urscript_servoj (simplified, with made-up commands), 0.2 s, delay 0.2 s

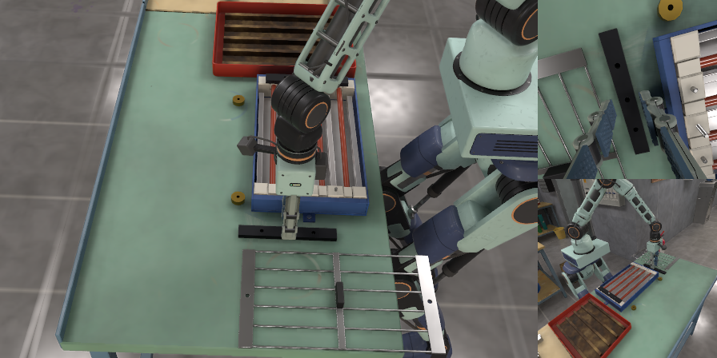R joints -30 38 8 106 -8 36 42, 417 284 38, 0 0 -100, 1 -100 0, 34. Torso joints 329. Base. Camera 476 982 941, -2 -66 -75, -100 -2 4
servoj([-0.5223, 0.6639, 0.1362, 1.8560, -0.1343, 0.6309, 0.7308])
rq_move(192)
set_torso([0.329])
set_base([0.000, 0.000, 0.0000])

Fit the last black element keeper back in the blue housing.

servoj([-0.5290, 0.7032, 0.1276, 1.8575, -0.1411, 0.5870, 0.7351])
